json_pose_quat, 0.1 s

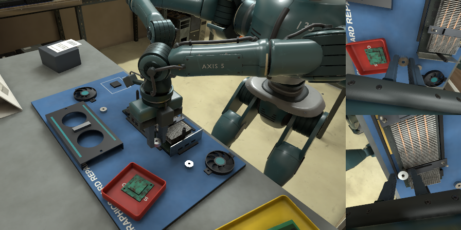R 372 -212 74, -1 -1 -100, 99 -15 -1, 34. L 528 -53 99, 0 1 -100, -99 16 0, 21. Base. Camera 833 283 544, -57 -53 -63, -71 70 5
{"right": {"position": [0.372, -0.212, 0.074], "rotation": [0.000, -0.757, -0.654, 0.004], "gripper": 0.034}, "left": {"position": [0.528, -0.053, 0.099], "rotation": [0.002, -0.648, 0.762, 0.004], "gripper": 0.021}, "base": [0.000, 0.000, 0.000]}

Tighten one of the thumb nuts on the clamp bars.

{"right": {"rotation": [0.003, -0.558, -0.830, 0.004]}, "left": {"gripper": 0.000}}
